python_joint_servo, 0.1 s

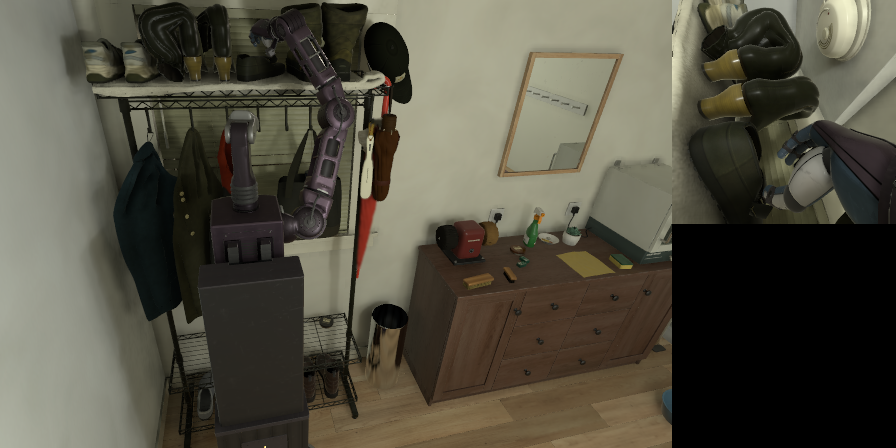R joints 150 25 -80 57 96 -74 -12, 478 -94 1403, 74 -6 -67, 52 69 50, 34, tips 13 16 104, 18 63 105, 3 63 105, -10 63 103, -23 66 92. Torso joints 930. Camera -880 10 1561, 84 -23 -50, -24 -97 4
arm.servo_j([2.611, 0.441, -1.404, 0.999, 1.668, -1.291, -0.203])
arm.gripper.move(0.034)
arm.move_thumb(0.013, 0.016, 0.104)
arm.move_index(0.018, 0.063, 0.105)
arm.move_middle(0.003, 0.063, 0.105)
arm.move_ring(-0.010, 0.063, 0.103)
arm.move_little(-0.023, 0.066, 0.092)
torso.move(0.930)

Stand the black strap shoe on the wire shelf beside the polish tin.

arm.servo_j([2.601, 0.410, -1.407, 0.962, 1.663, -1.298, -0.240])
arm.gripper.move(0.035)
arm.move_index(0.018, 0.064, 0.105)
arm.move_ring(-0.011, 0.063, 0.103)
arm.move_little(-0.023, 0.065, 0.092)
